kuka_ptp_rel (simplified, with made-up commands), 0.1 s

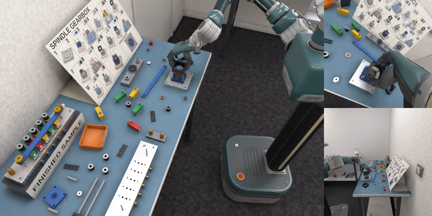R joints 120 37 -115 113 -108 74 -85, 550 -83 105, -1 4 -100, 96 -28 -2, 51, tips 15 12 124, 21 78 126, 4 79 125, -13 81 122, -28 74 110. Torso joints 599. Base. Camera 579 790 915, 3 -61 -79, -100 -6 0

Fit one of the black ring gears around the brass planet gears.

PTP_REL {A1 -0.70, A2 0.00, A3 -0.33, A4 0.14, A5 -0.92, A6 -0.33, A7 0.56}
GRIP(36.3)
